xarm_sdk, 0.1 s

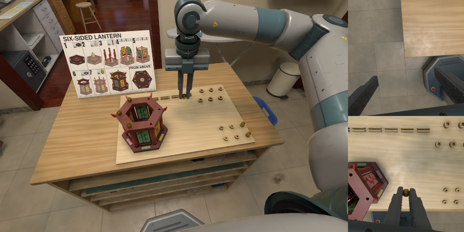R 529 -160 191, 0 0 -100, -22 -98 0, 15. L 409 443 229, 0 0 -100, 0 -100 0, 128. Base. Head -14 50. Camera 129 -18 579, 62 -16 -77, -25 -97 0
right.set_servo_cartesian([529.0, -159.7, 191.1, 179.7, 0.1, -12.6])
right.set_gripper_position(98)
left.set_servo_cartesian([409.2, 442.9, 228.5, 180.0, 0.1, 0.1])
left.set_gripper_position(850)
base.move(0.0, 0.0, 0.0)
head.move(-14.3, 50.3)

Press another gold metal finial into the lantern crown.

right.set_servo_cartesian([549.5, -98.7, 200.3, 180.1, -0.1, -12.6])
right.set_gripper_position(3)
left.set_servo_cartesian([409.2, 443.1, 228.4, 180.0, 0.0, 0.1])
base.move(0.0, 0.1, 0.0)
